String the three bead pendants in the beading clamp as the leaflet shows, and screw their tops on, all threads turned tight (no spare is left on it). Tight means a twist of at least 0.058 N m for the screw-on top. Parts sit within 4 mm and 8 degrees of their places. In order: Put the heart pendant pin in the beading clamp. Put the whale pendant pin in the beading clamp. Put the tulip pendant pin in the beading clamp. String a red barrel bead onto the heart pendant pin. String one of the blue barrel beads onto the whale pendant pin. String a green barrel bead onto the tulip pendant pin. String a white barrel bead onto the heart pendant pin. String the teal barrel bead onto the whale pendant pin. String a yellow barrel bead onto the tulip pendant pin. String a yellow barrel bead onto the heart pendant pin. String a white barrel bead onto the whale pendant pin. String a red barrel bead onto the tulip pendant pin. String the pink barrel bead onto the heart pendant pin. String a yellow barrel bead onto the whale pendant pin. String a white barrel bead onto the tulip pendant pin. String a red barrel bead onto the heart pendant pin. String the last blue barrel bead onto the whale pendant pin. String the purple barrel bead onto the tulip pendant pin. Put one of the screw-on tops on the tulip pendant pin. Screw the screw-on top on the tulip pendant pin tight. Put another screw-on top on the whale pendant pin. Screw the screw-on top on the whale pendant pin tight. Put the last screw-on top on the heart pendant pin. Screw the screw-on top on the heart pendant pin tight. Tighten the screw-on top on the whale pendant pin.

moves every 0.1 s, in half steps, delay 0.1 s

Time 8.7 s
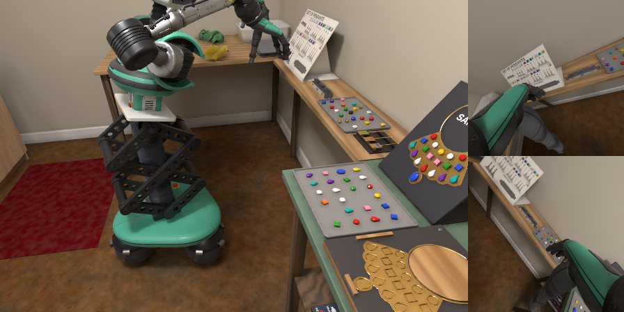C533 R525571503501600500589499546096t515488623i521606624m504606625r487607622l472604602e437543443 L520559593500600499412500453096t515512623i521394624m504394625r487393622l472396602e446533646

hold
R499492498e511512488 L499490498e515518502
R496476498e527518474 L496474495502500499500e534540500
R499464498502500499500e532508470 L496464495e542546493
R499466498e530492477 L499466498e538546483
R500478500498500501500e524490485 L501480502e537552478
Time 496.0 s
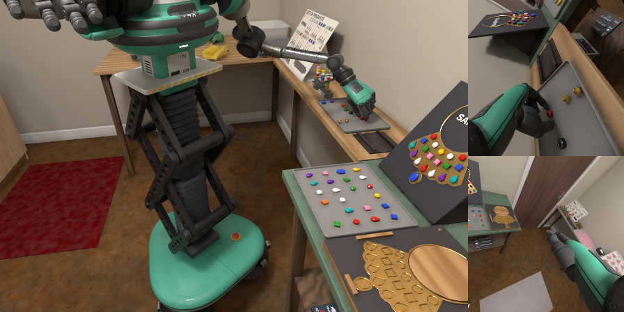C533 R444517354501600500570499428029t555604574i527643597m505653602r482645597l460623585e354499404 L613628505539591516462500593012t515472624i515435626m506457574r491460565l479461559e514571559

Lt500495500i500507500
hold
Lt500495500i501507500
Lt500495500i501509499
Lt501500500i501506499
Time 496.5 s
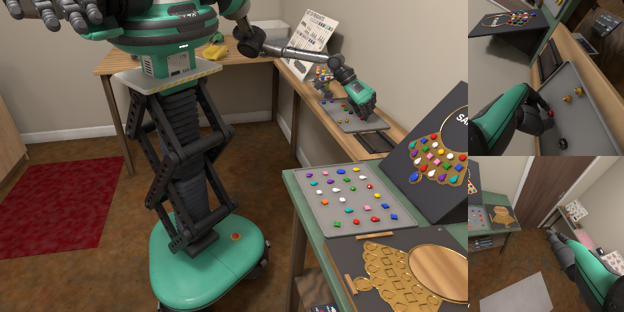C533 R444517354501600500570500428029t555604574i527643597m505653602r482645597l460623585e354499404 L614628505539591517462499593005t515468625i515439627m506457574r491460565l479461559e515571559

Lt500497499i501507498m500500499r499500499l500500499
Lm500500497r499500498l500500498
Lt501495498i501505498r500500497
Lt501496499m500500497l501499498
hold
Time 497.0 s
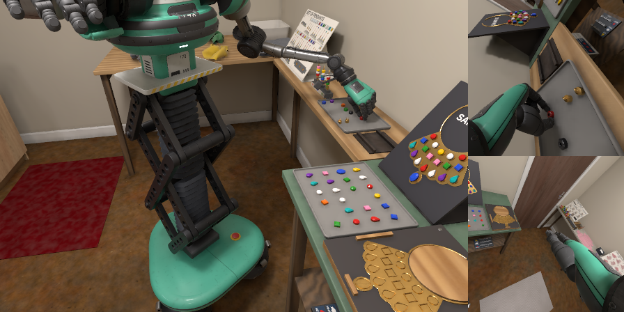C533 R444517354501600500570499428029t555604574i527643597m505653602r482645597l460623585e354499404 L614628505539591517462499593005t515469624i516441626m506456571r490460563l478461557e515571559

L498494501
L498482501
L500472500
L500472500
L502478499
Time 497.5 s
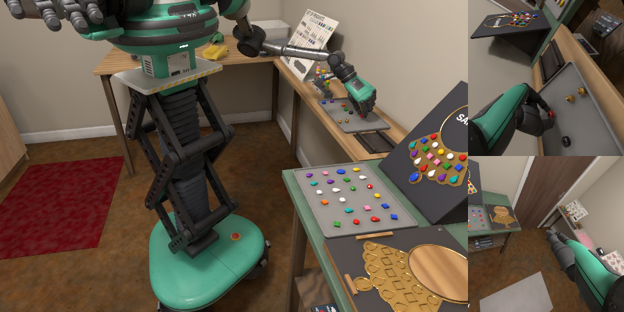C533 R444517354501600500570500428029t555604574i527643597m505653602r482645597l460623585e354499404 L614624505539591517462499593005t515469625i516442626m506456570r490460563l479460556e515570560

hold
hold
L500498503
L496492517
L492482536
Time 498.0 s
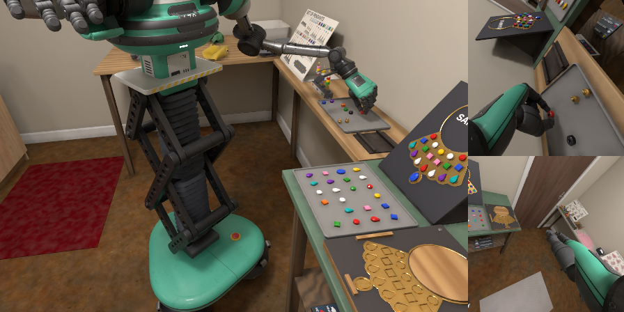C533 R444517354501600500570500428029t555604574i527643597m505653602r482645597l460623585e354499404 L614622505539591517462499593005t515469625i516442626m506456570r490460563l479460556e515569561

L486474554
L484470567
L484468573
L485466571500500500500
L485466571
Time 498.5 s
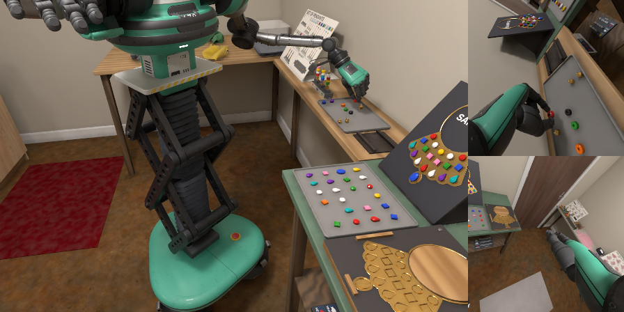C533 R444517354501600500570499428029t555604574i527643597m505653602r482645597l460623585e354499404 L610614522539591517462499593005t515469625i516442626m506456570r490460563l479460556e507563570

L485468571
L484468573500500500500
L484466573
L485466571
L485468571
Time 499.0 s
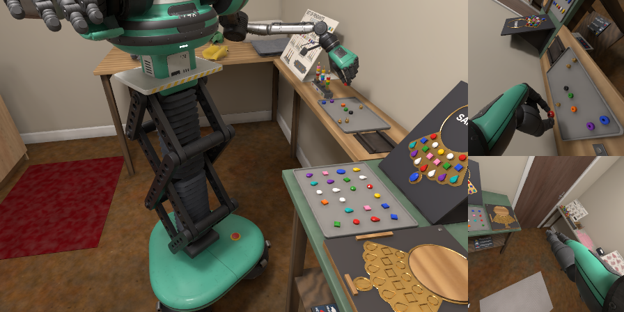C533 R444517354501600500570500428029t555604574i527643597m505653602r482645597l460623585e354499404 L605605541540590516463500593005t515469625i516442626m506456570r490460563l479460556e498558576

L484468573
L482470571
L485478568
L485486568
L487494567e490516488
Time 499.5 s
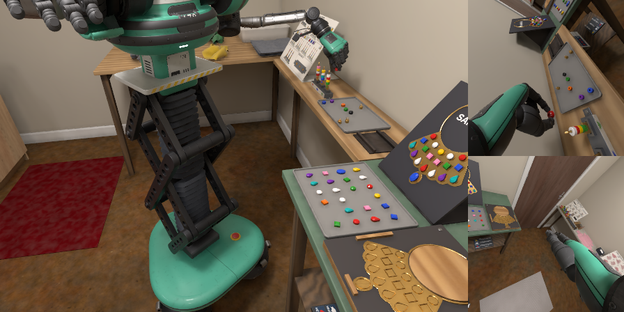C533 R444517354501600500570499428029t555604574i527643597m505653602r482645597l460623585e354499404 L601597560540590516463500593005t515469625i516442626m506456570r490460563l479460556e492555578

L486498566e494524484
L486500566
L486500566
L486500566
L486502566
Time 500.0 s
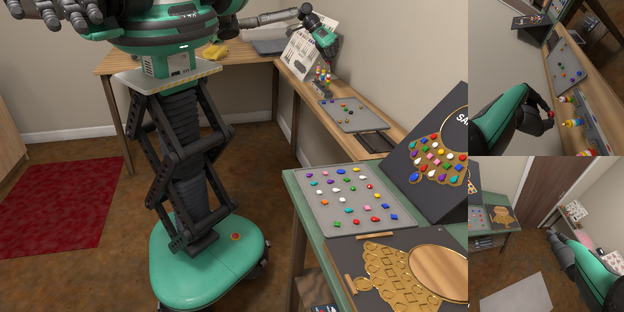C533 R444517354501600500570499428029t555604574i527643597m505653602r482645597l460623585e354499404 L597597578540590516463500593005t515469625i516442626m506456570r490460563l479460556e491557576

L486500566
L487500561
L490504549500500500500
L493510535
L497508518
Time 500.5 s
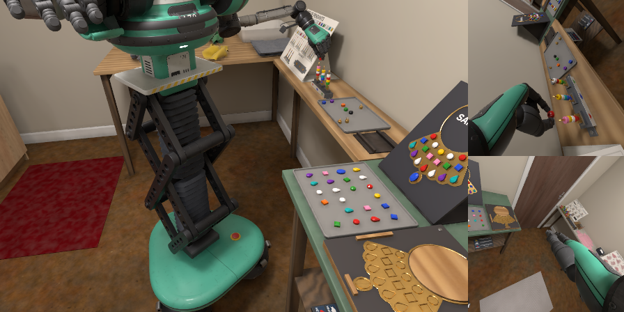C533 R444517354501600500570499428029t555604574i527643597m505653602r482645597l460623585e354499404 L593597594540590515463501593005t515469625i516442626m506456570r490460563l479460556e492555577

L499502508
L500500503
hold
hold
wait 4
L502506499
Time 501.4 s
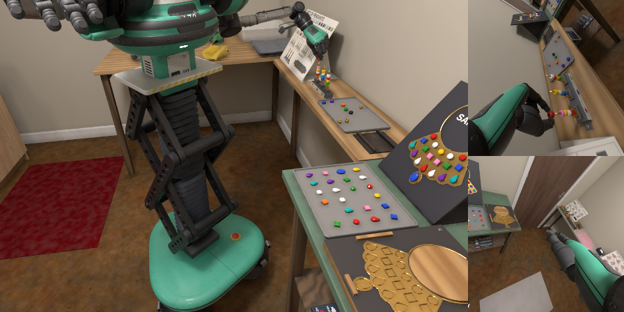C533 R444517354501600500570499428029t555604574i527643597m505653602r482645597l460623585e354499404 L593598596540590516463500593005t515469625i516442626m506456570r490460563l479460556e493555578

L503514497
L503514497
L502510499
hold
L500502500
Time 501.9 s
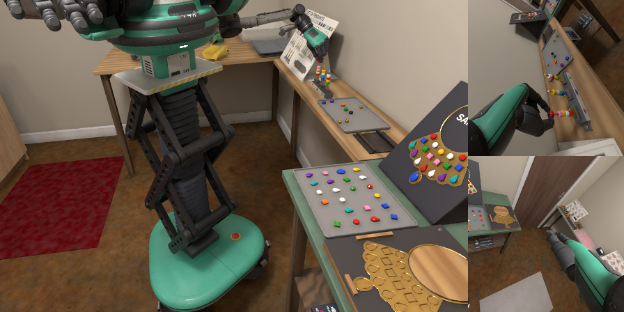C533 R444517354501600500570500428029t555604574i527643597m505653602r482645597l460623585e354499404 L593601595540590516463500593005t515469625i516442626m506456570r490460563l479460556e493556577

hold
hold
hold
L500508500
L499514498
L500516500
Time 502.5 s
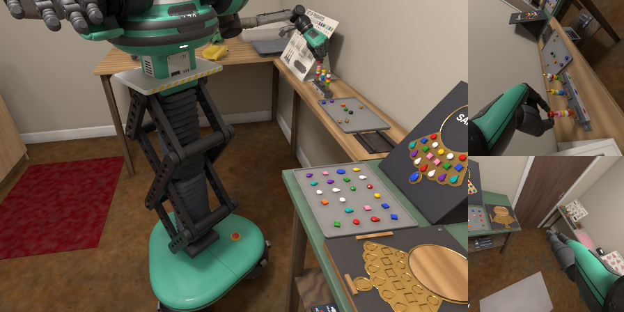C533 R444517354501600500570499428029t555604574i527643597m505653602r482645597l460623585e354499404 L593603595540590516463500593005t515469625i516442626m506456570r490460563l479460556e493557576

L500512500t501496499i500502499m500500499r500500499
Lt500499500i500501500
Lt500501500i500499500m500500501r500500501
Lt500502500i500499500m500500501r500500501
Lt500502500i500498500
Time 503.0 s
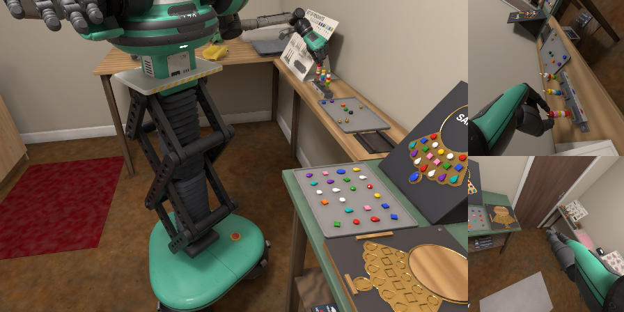C533 R444517354501600500570499428029t555604574i527643597m505653602r482645597l460623585e354499404 L593605595540590516463500593007t515470625i516441626m506456570r491460562l479460556e494557576

Lt500503500i500497500
Lt500504500i499494500l500500501
Lt500501500m500500502r500500502
Ll500500502
Lm500500502
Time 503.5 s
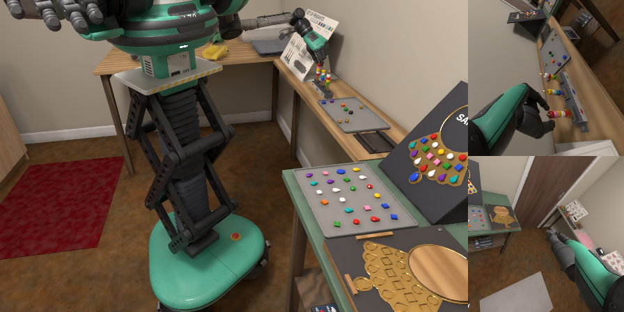C533 R444517354501600500570499428029t555604574i527643597m505653602r482645597l460623585e354499404 L593605595540590516463500593013t515474625i515436626m506456572r491460564l479460557e494557576

L500496500t500499500m500500502r500500502l500501501
L500478500l500501501
L499462496
L496460471
L493468440e470496499
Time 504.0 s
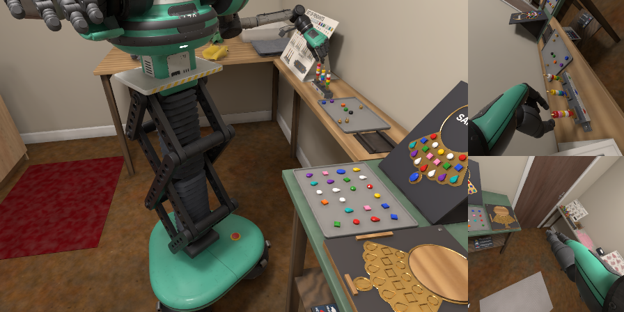C533 R444517354501600500570499428029t555604574i527643597m505653602r482645597l460623585e354499404 L593599594540590516463500593012t515473625i515435626m506456574r491460566l479461559e492556577

L492484414
L490496400
L489500393500500500500
L489502393
L489514399
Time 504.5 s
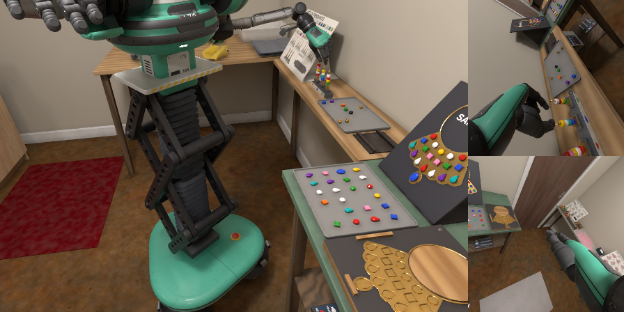C533 R444517354501600500570500428029t555604574i527643597m505653602r482645597l460623585e354499404 L590596569539590517463499593012t515472625i515435626m506456574r491460566l479461559e483558574

L491530407
L493554422
L495574436
L495582451
L495578464
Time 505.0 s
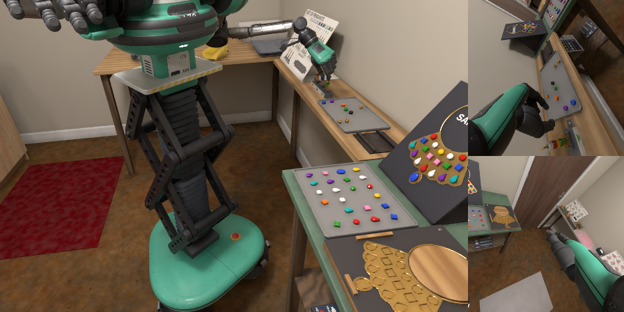C533 R444517354501600500570500428029t555604574i527643597m505653602r482645597l460623585e354499404 L589610548539590517463499593012t515472625i515435626m506456574r491460566l479461559e480565568

L497560479
L498542491
L499522498
L500508500
L500502500
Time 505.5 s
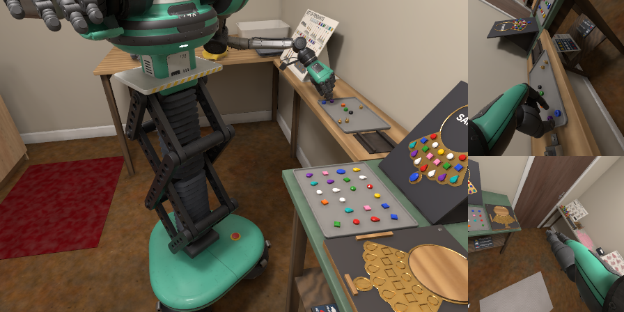C533 R444517354501600500570499428029t555604574i527643597m505653602r482645597l460623585e354499404 L588622544539590517463499593012t515472625i515435626m506456574r491460566l479461559e480568565

hold
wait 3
L500502500
L500506500
L500510500
L500510500
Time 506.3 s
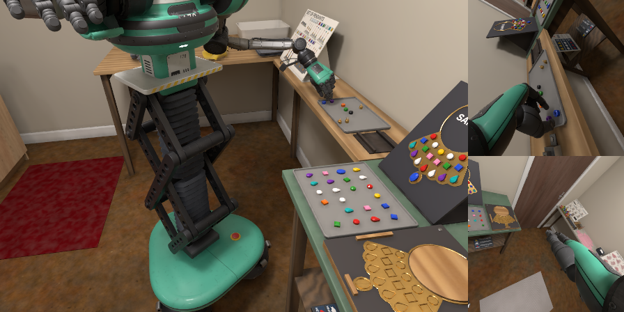C533 R444517354501600500570499428029t555604574i527643597m505653602r482645597l460623585e354499404 L588623544539590517463499593012t515472625i515435626m506456574r491460566l479461559e480568564

L502510499
L502510499
L500510500
L500510500
L499508498
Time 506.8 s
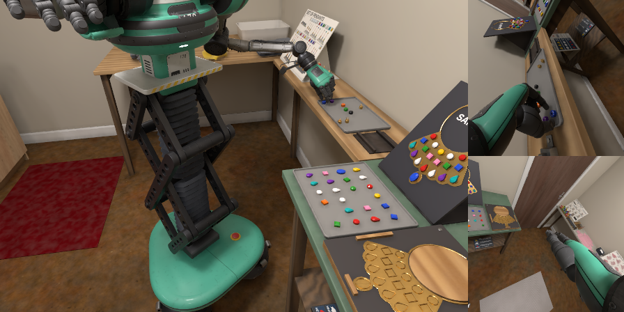C533 R444517354501600500570499428029t555604574i527643597m505653602r482645597l460623585e354499404 L588626544539590516463499593012t515472625i515435626m506456574r491460566l479461559e481569564

L500508500
L498510501
L498510501
L501496502t501502500
hold
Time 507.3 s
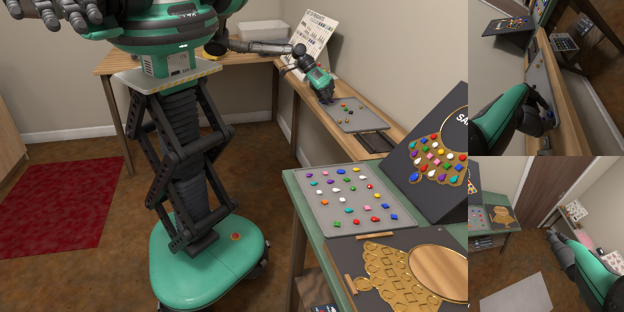C533 R444517354501600500570499428029t555604574i527643597m505653602r482645597l460623585e354499404 L588628543540590516463499593010t515471624i515435626m506456574r491460566l479461559e481569563

L501498502
hold
Lt500502500
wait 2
L498500501t500503501
Lt500497501i501506500
hold
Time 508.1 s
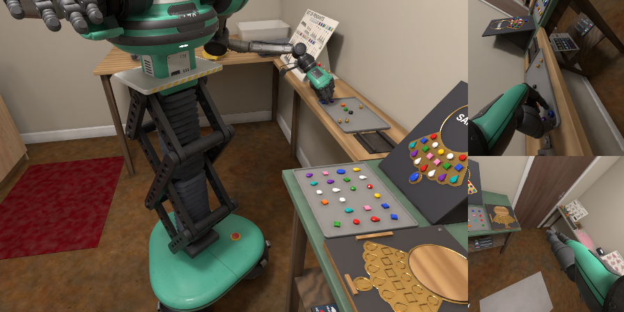C533 R444517354501600500570500428029t555604574i527643597m505653602r482645597l460623585e354499404 L588627544539590517463499593010t515471624i515436626m506456574r491460566l479461559e481569563

Lt500496500i501507500
Lt500494500i501506500
L500500500t500497499i500503499
Lt500496499i500505498m500500498r499500498l500500499
Lm500500497r499500497l500500498
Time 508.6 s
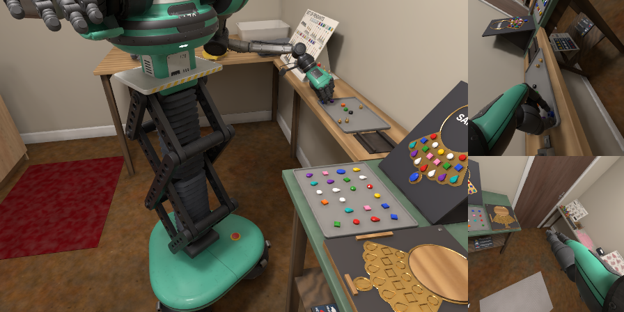C533 R444517354501600500570499428029t555604574i527643597m505653602r482645597l460623585e354499404 L588628544539590517463499593005t515468625i516441626m506456574r490460566l479461559e481569564

Li501504499
Lt501496499m500500497r500499498l500499498
hold
L500494500
L500482500
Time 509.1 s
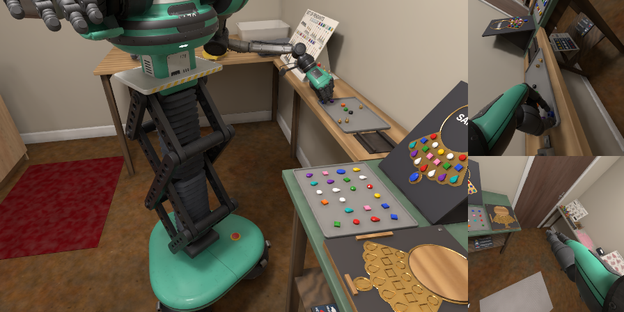C533 R444517354501600500570499428029t555604574i527643597m505653602r482645597l460623585e354499404 L588627544539590516463499593005t515468625i516441626m507456570r490459563l478460556e481569564

L501472502
L500470500
L502478499t500497499i500502499r500500499l501500499
L500490500t499500501i499500501m500500505r500501503l501501503
Lt499497501i500502501
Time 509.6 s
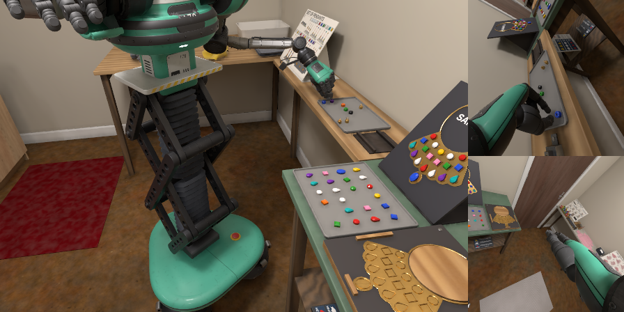C533 R444517354501600500570499428029t555604574i527643597m505653602r482645597l460623585e354499404 L588621544539590517463499593000t516464624i516445625m507456571r490459563l479460556e480567565

Li500503501
Lt500495500i501505500
Lt500495499
Lt500495498i501505498m500500498r500500499l500500499
Lm500500497r500499498l500500498
Lt500496499m500500497r500500497
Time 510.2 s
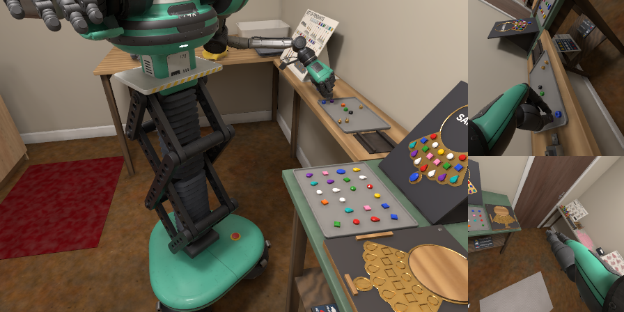C533 R444517354501600500570499428029t555604574i527643597m505653602r482645597l460623585e354499404 L588621544539590517463499593000t515460624i517449625m507456572r490460564l479461558e480567565

Lm500500497r500500497l500500498
Lr500500498
Ll500499499
L500496500m500500499r500499499
L501490502498496504500
L503486500494492511500
L506488500489488518500
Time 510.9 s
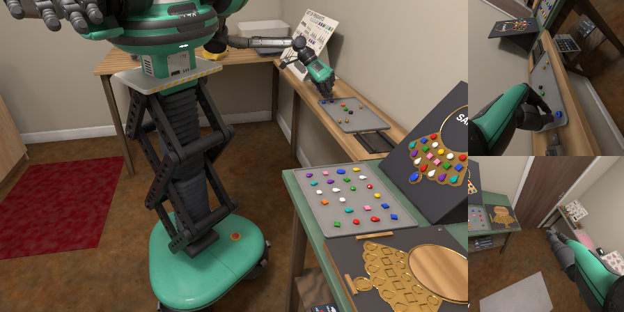C533 R444517354501600500570499428029t555604574i527643597m505653602r482645597l460623585e354499404 L588620544537591516461500592000t515460624i517448625m507456570r490459562l478460556e481567566

L507494502487486522500
L507498502487484525500
L505500503487484525500t500497499
L507498505487484525500
L507498502487484525500
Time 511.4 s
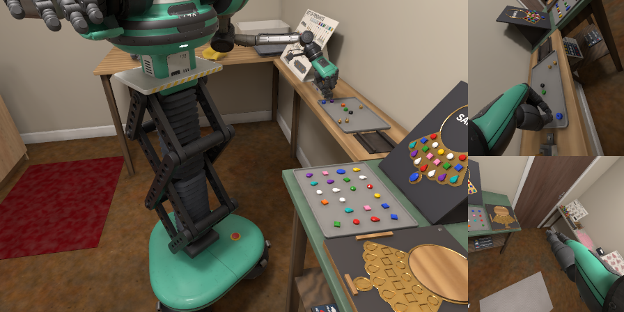C533 R444517354501600500570499428029t555604574i527643597m505653602r482645597l460623585e354499404 L589619544515599508449501586000t515460624i517448625m507456569r490459562l478460556e489567567

L507498502489486520500
L504500502492488515500
L501500502
L500498500497498503500
hold
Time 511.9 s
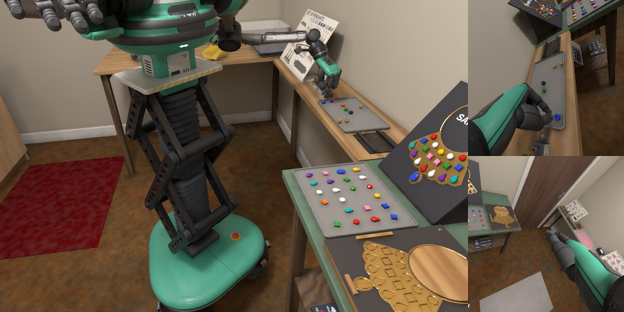C533 R444517354501600500570499428029t555604574i527643597m505653602r482645597l460623585e354499404 L589619544501600501440500580000t515460624i517448625m507456569r490459562l478460556e494567568

L500500500
hold
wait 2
L500500500
L500506500
L500510500i500503499
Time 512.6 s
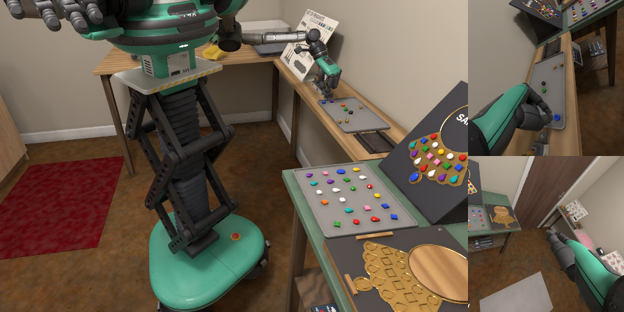C533 R444517354501600500570499428029t555604574i527643597m505653602r482645597l460623585e354499404 L589620544500600500440500580000t515460624i517448625m507456569r490459562l478460556e494567568

L501510502t500498498
L501510502i501503499
L500510500t500498499
L500512500
L500512500501500502500
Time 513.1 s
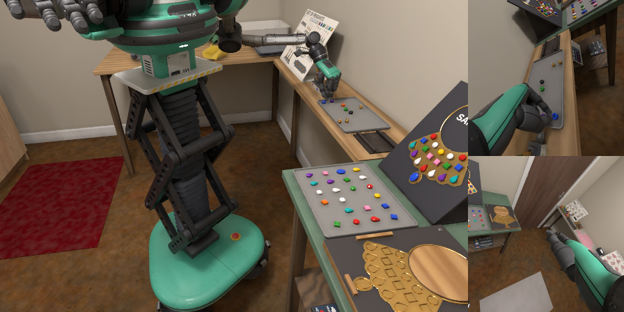C533 R444517354501600500570499428029t555604574i527643597m505653602r482645597l460623585e354499404 L589623544500600500440500580000t515461624i517449625m507456569r490459562l478460556e494567567

L500510500
L500508500
L500508500
L500508500
L500506500t501497499i500503499
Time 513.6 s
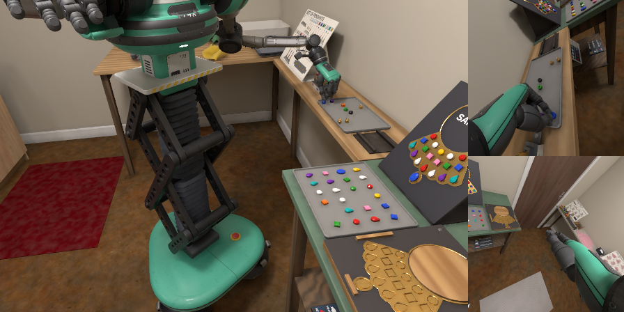C533 R444517354501600500570499428029t555604574i527643597m505653602r482645597l460623585e354499404 L589625544500600501440499580000t515461624i517449625m507456569r490459562l478460556e495568566

L500504500
L500506500
L500500500
Lt500496499
Li500503499
Li500504499
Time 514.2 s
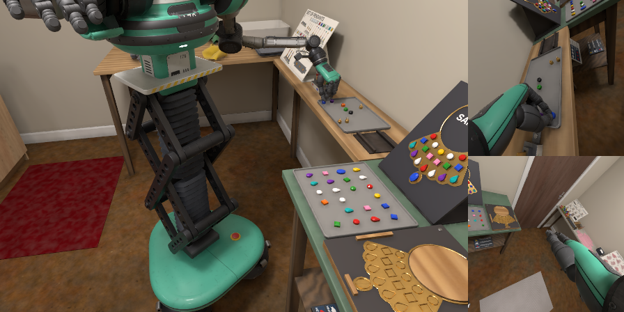C533 R444517354501600500570500428029t555604574i527643597m505653602r482645597l460623585e354499404 L589626544500600501440499580000t515460624i517449625m507456569r490459562l478460556e495568566

hold
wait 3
L502502499
L505502496
L506502492
L508502491
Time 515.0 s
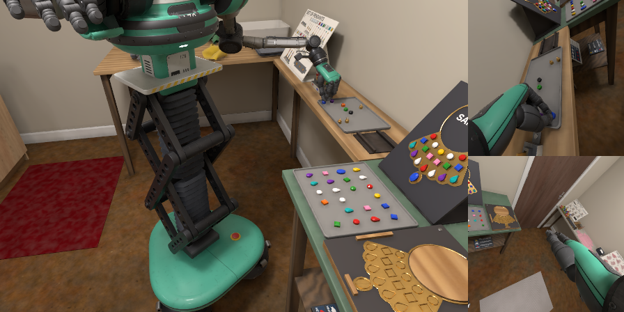C533 R444517354501600500570499428029t555604574i527643597m505653602r482645597l460623585e354499404 L590626544500600501440499580000t515461624i517450625m507456569r490459562l478460556e496568566

L508502491
L508502491
L505502490t501495499
L508502491
L506500492
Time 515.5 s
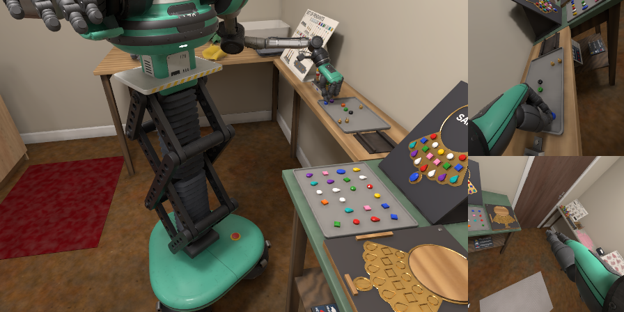C533 R444517354501600500570499428029t555604574i527643597m505653602r482645597l460623585e354499404 L591626541500600501440499580000t515461624i517450625m507456569r490459562l478460556e497569566

hold
L502502499
hold
hold
L500486500502500499500t500496499i500502499
L500474500502502496500t500502500i499496501m500501502r500500502l501501501
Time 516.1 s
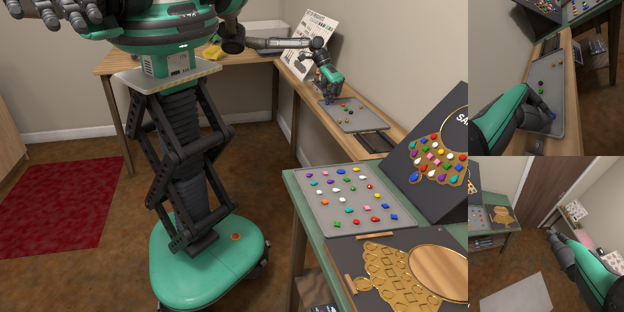C533 R444517354501600500570499428029t555604574i527643597m505653602r482645597l460623585e354499404 L592625541500600501440499580000t515461624i517449625m507456569r490459562l478460556e497568566

L497478500507508486500t500509500i498489500m500501504r500501503l501501503
L494490500513516478500t500511500i498486500m500500505
L492498499515518474500r500500502l500500502
L492500499513518473500r500500502l500500501
L492502499515518474500i500498500
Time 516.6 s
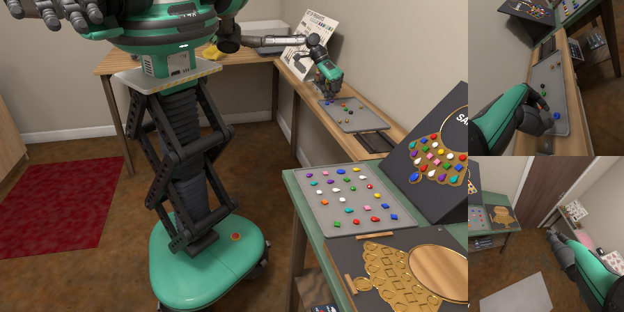C533 R444517354501600500570499428029t555604574i527643597m505653602r482645597l460623585e354499404 L591622541517598509449501586010t515471624i515435626m507456575r490460565l479461559e490568566

L494502500515518474500
L494504500512516477500
L494502500508512482500
L497502500506506489500
L498500501503504495500
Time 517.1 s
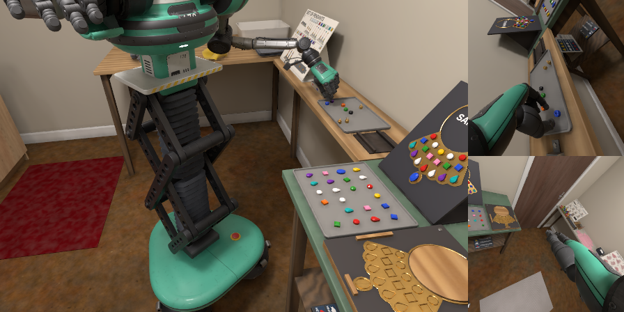C533 R444517354501600500570500428029t555604574i527643597m505653602r482645597l460623585e354499404 L591622541538591516462500592011t515471624i515435626m507456575r490460566l479461559e483568565

L500500500
hold
hold
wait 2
L500502500
L499506498
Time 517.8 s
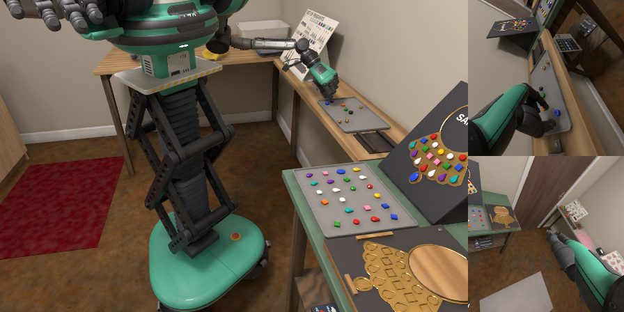C533 R444517354501600500570499428029t555604574i527643597m505653602r482645597l460623585e354499404 L591622541540590516463499593011t515471624i515435626m507456575r490460566l479461559e483567565

L500510497
L502510499
L500510500
L500510500
L500512500498498501500
